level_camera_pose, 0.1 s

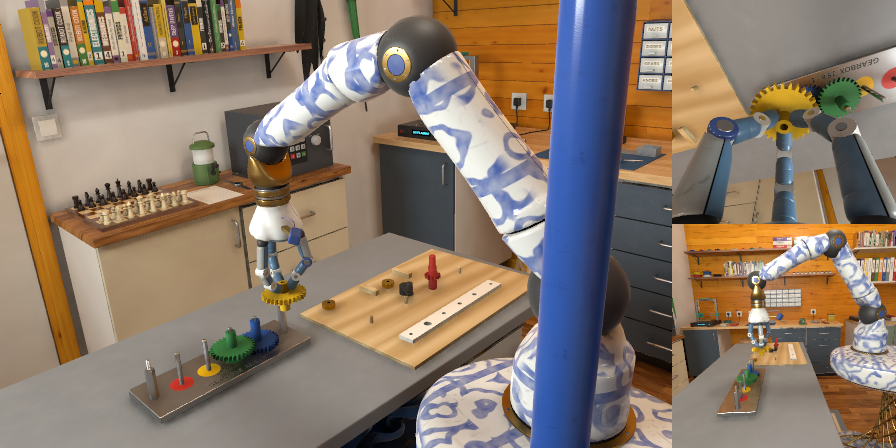R -123 432 940, 1 100 0, -100 1 7, 12, tips 0 -15 146, 13 8 146, -11 7 146. Base. Camera 573, -2 33 94, 100 7 0
R469608485501600500400501507012t500500500i500500500m500500500 B500500500

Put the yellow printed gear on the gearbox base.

R457608479500600500400500510000t500509496i490495495m513492493
